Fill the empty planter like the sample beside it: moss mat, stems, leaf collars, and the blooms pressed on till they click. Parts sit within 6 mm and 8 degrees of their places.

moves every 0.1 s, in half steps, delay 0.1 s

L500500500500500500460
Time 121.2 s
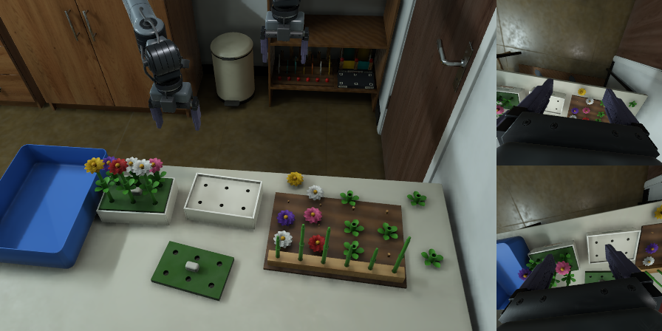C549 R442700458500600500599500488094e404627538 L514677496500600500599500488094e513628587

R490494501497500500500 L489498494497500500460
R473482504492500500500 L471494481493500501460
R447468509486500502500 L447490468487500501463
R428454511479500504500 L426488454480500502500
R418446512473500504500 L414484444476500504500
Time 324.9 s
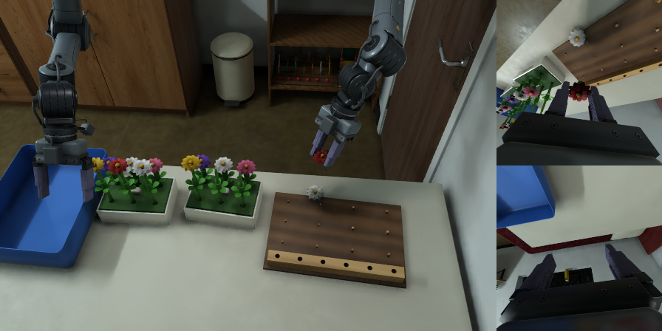C549 R388689391493582443599500489094e369657508 L532704429467591474562499422038e580619515

L398476497501508501500
L398480495500508500500
L397484493500508500500
L397488490500508503500e456568445
L397490487500508503500e443574443
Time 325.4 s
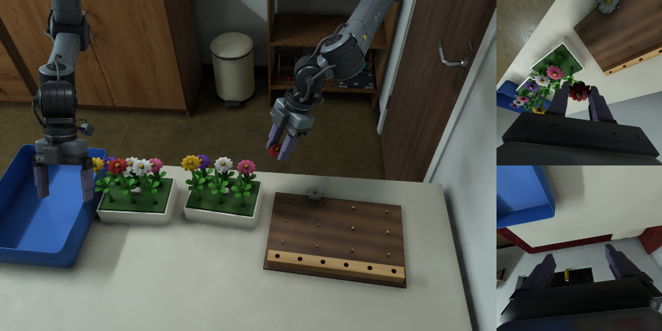C549 R388689391493582443599500489094e369657508 L504698429465591477555500417038e576631503

L396492486500506500500e435572437
L400496485500506500500e428566436
L404500483e422556441
L421502487500504500500e432542454
L441504490500504500500
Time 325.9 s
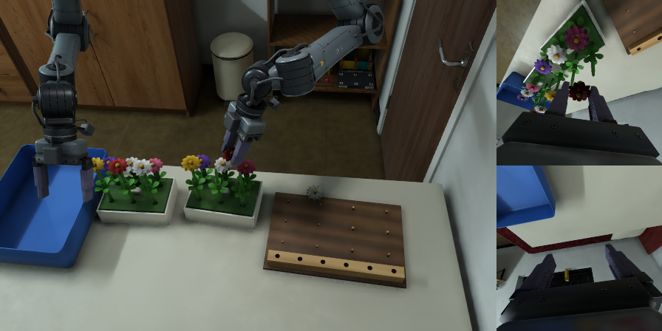C549 R387689390493582443599500489094e369657508 L476696425464591478551500414038e558650487

L466512493
L486516497
L497510500
hold
hold
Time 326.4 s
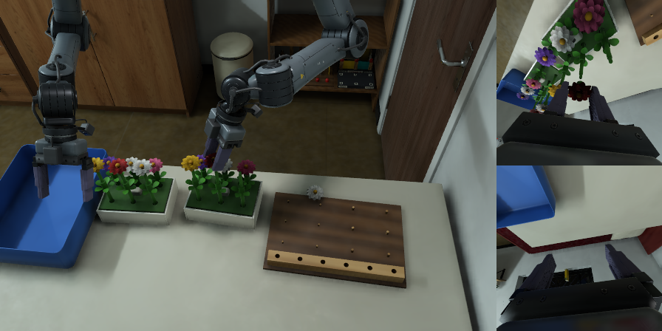C549 R388689391493582443599500489094e369657508 L467699423463591479549500413040e551653484

hold
hold
hold
hold
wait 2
L500510500
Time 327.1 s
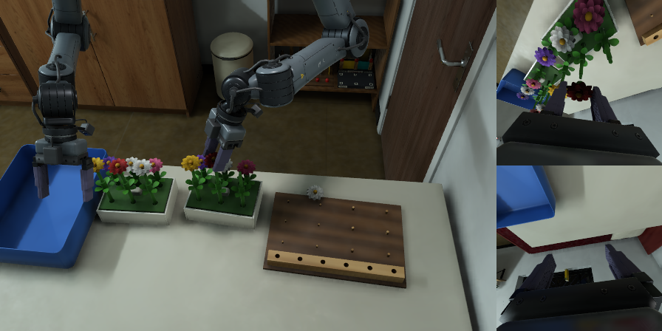C549 R387689390493582443599500489094e369657508 L467699423463591479549500413045e551653484

L500520500
L501522501
L500518500
L501510499
hold
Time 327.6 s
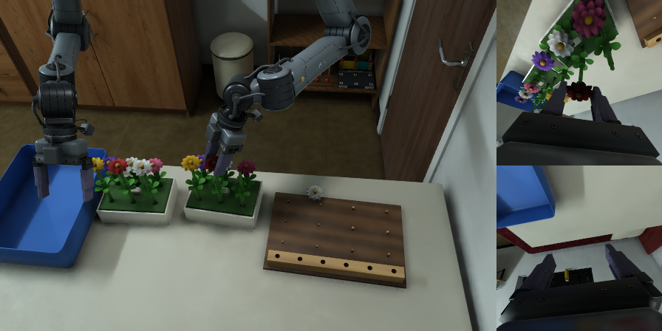C549 R388689391493582443599500489094e369657508 L467704423463591479549500413046e553652486

L500500500
hold
L500502500
L501512501
L501524504
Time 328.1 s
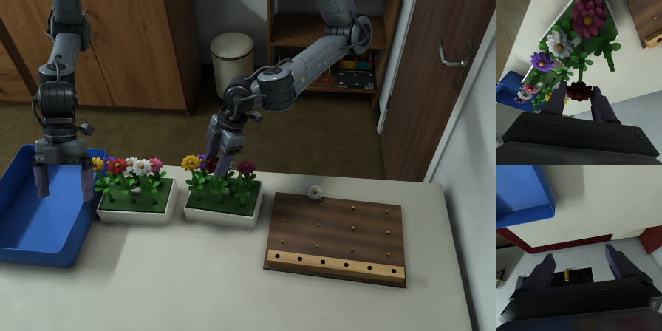C549 R387689390493582443599500489094e369657508 L467705423463590479549500413046e553652486

L503528506
L504536507
hold
L505536509
hold
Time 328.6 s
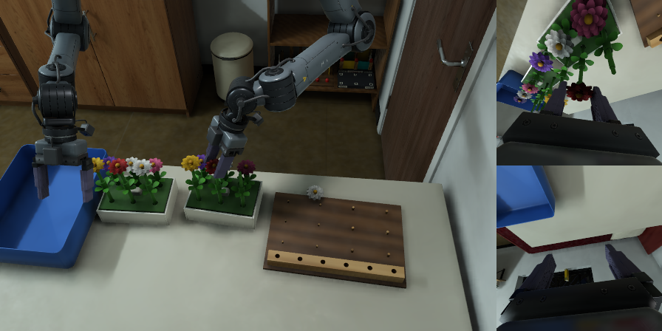C549 R388689390493582443599500489094e369656508 L467705423461589478549500413046e555651488

hold
L503518506
L503502503504500493511
L501500501
L500500500
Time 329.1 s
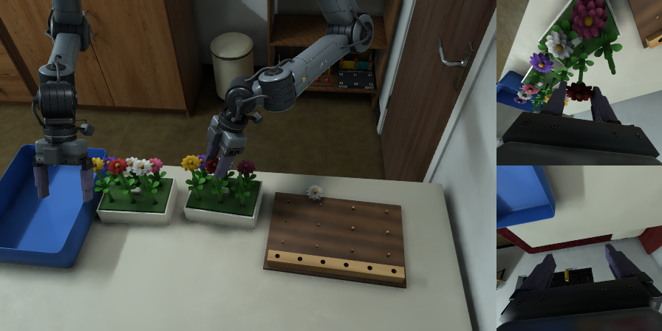C549 R387689391493582443599500489094e369657508 L467705423462590478549500413046e554652487

hold
hold
hold
L500496500
L500482500
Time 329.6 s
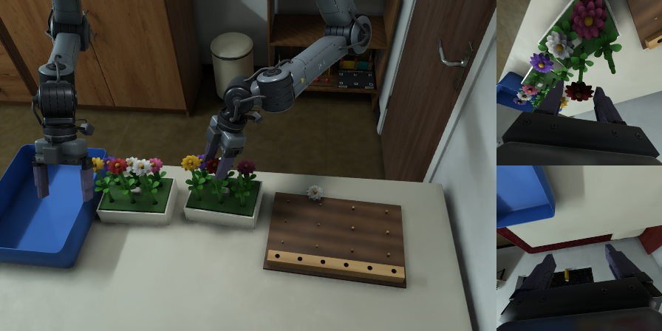C549 R387689390493582443599500489094e369657508 L467705423464591479549500413057e553652486

L500468500
L506468500
L514478506500498500500
L536490515500494500500
L560500526500492500506e554466554
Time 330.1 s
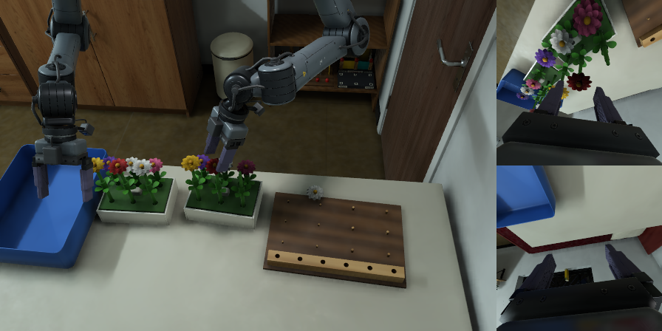C549 R387688390493582443599500489094e369657508 L469698424464591478551500414057e552653485

L581508533500490500500e572446575
L591516538500488500500e578428586
L595522536500488500500e571418584
L595526534500486500500
L594532529500486500500
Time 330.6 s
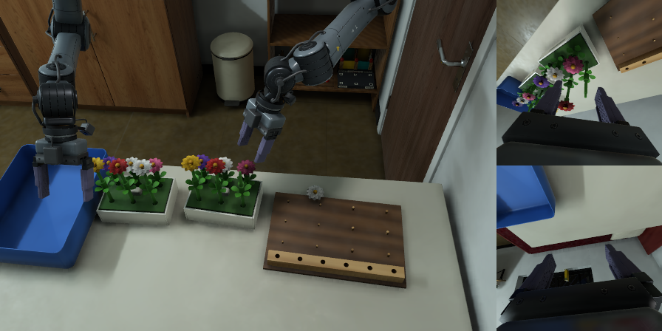C549 R388689391493582443599500489094e369657508 L493702433466591475559500420063e570637504

L594538527499488501500
L593544525499488501500
L590550522499488499500
L583560515499486499500
L579568511500486500500
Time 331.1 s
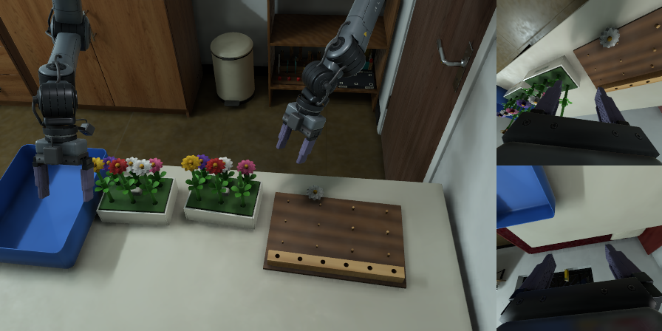C549 R388689391493582443599500489094e369657508 L518714440469591471569500427063e578619518

L571574502500488500500
L561580495501490499500
L543584487500490500500
L527580482500490500500
L513562485501492499500
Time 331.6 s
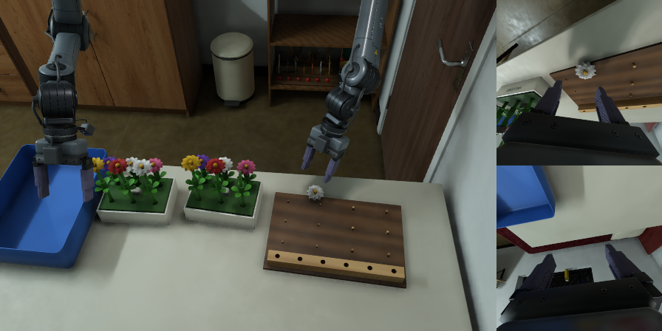C549 R388689390493582443599500489094e369657508 L535736439472590468576500435063e575624519

L503540489
L500522494500498500500
hold
hold
hold
hold
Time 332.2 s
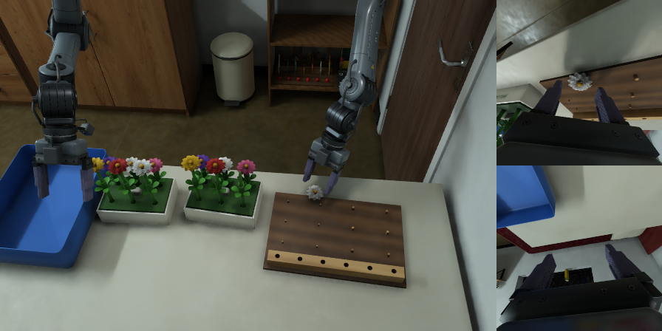C549 R388689390493582443599500489094e369657508 L536743437473591467578500437063e570631515

L497516497
L493532493
L489534491
L490530493
L496518496
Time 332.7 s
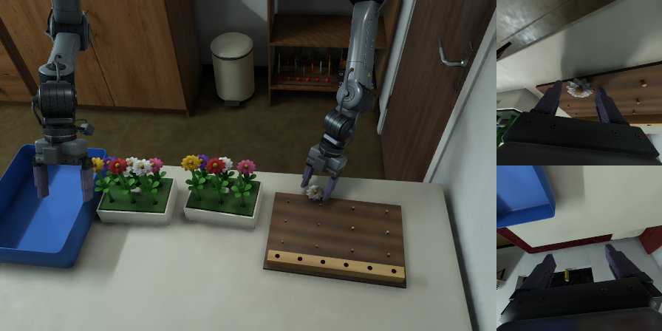C549 R387689390493582443599500489094e369657508 L534750436473591467578500437063e568634513

hold
hold
L501500501499500499472
hold
L500500500
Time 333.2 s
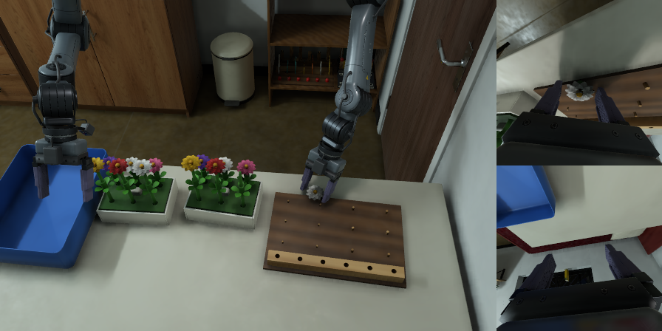C549 R387689391493582443599500489094e369657508 L534751436474591467578500437063e567636512

hold
hold
hold
hold
hold
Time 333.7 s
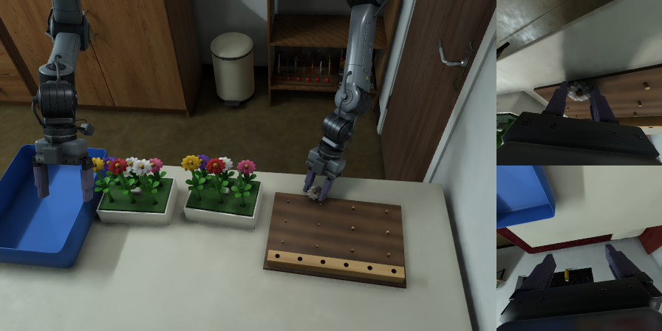C549 R387689390493582443599500489094e369657508 L534751435474591467578500437041e567636512

hold
hold
L500484500
L500466500
L508452500500504500500
L514442498500506500500
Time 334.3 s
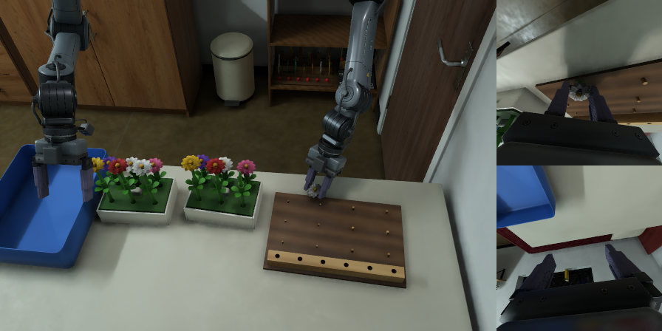C549 R387689390493582443599500489094e369657508 L534747435474591467578500437038e568634514

L514424495501508501500
L506410492501512501500
L492406488500512500500
L475410485500510500500
L457416483500510500500
